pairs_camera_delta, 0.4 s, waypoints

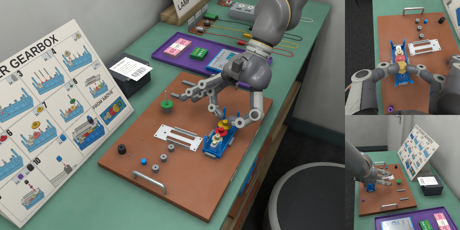R 131 14 763, -39 89 25, -74 -46 48, 13, tips 0 -19 158, 30 118 162, 0 17 160, -30 118 162. Camera 624, -5 -71 -70

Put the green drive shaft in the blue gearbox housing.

position x=-9 y=-21 z=-14 rotation rx=+0.1 ry=+0.9 rz=+1.2 grip=+2 thumb thumb_x=+0 thumb_y=+0 thumb_z=+0 index index_x=+0 index_y=+7 index_z=-6 middle middle_x=+0 middle_y=+0 middle_z=+0 ring ring_x=+0 ring_y=+6 ring_z=-5
